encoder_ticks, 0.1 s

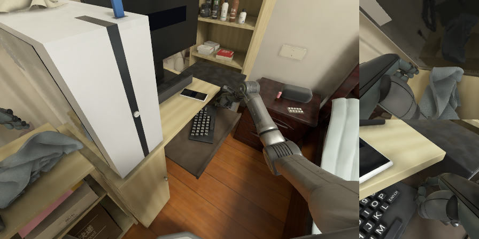R joints 38 26 72 -146 78 -155, 784 -336 627, -9 38 -92, 96 -21 -18, 0, tips 39 93 112, 34 130 145, 6 48 76, -12 44 70, -26 45 65. L joints 18 96 144 76 -77 62, 443 407 913, 0 0 -100, -100 0 0, 114, tips 18 13 147, 25 -124 148, 5 -124 149, -15 -125 145, -33 -123 122. Torso joints 518. Head -8 45. Camera 136 -11 1250, 70 -10 -71, -14 -99 0
2482,2339,2862,387,2939,283,0,39,93,112,34,130,145,6,48,76,-12,44,70,-26,45,65,2256,3135,3687,2909,1177,2752,114,18,13,147,25,-124,148,5,-124,149,-15,-125,145,-33,-123,122,518,1954,2559

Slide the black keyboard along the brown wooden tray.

2493,2338,2853,386,2976,281,0,39,93,112,34,130,145,6,48,76,-12,45,70,-26,44,65,2256,3136,3687,2909,1178,2752,114,18,13,147,25,-124,148,5,-124,149,-15,-125,145,-33,-123,122,518,1954,2559
